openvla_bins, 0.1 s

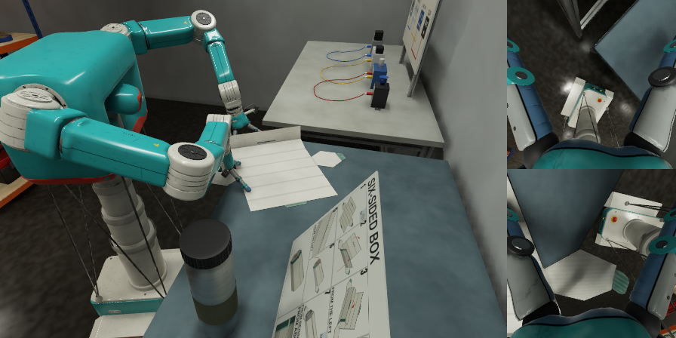R -105 47 999, -3 80 60, -86 -33 40, 126, tips 0 -105 99, 104 0 100, 0 104 100, -104 0 100. L -43 -114 1211, 21 77 61, 94 1 -33, 126, tips 0 105 99, 104 0 100, 0 -104 100, -103 0 101. Base. Camera 1430, -2 -80 -60

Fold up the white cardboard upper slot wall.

128 128 128 128 128 128 255 128 128 128 128 128 128 128 128 128 128 128 128 129 126 123 129 126 132 255 128 128 128 128 128 128 128 128 128 128 128 128 128 128 128
